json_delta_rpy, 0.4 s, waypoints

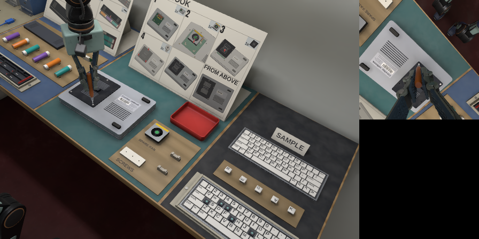R 464 -10 116, -2 -2 -100, -88 48 1, 11. Base. Camera 21 -596 739, 59 35 -73, 59 -80 9

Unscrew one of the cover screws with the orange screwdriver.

{"arm": {"position": {"x": 1.6, "y": -2.4, "z": -0.7}, "rotation": {"roll": -0.4, "pitch": -0.2, "yaw": -48.1}, "grip": 0.04}, "base": {"forward": -0.2, "left": 0.1, "turn_left": 0.0}}
